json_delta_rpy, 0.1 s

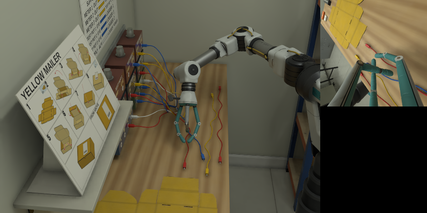R 492 -267 67, 22 57 -79, -29 -74 -61, 37, tips 0 53 154, 9 5 199, -9 5 199. Base. Camera 891 946 1038, -20 -82 -53, -97 25 -3

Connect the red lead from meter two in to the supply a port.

{}
